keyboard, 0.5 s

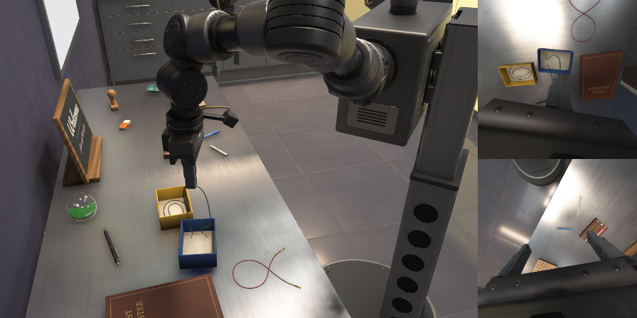R -46 420 1255, 0 100 0, -52 0 -86, 110. L -107 476 710, 0 100 0, -8 0 -100, 0. Camera 666, -1 51 86, 100 2 0

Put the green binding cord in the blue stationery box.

L> d2 f35 s33
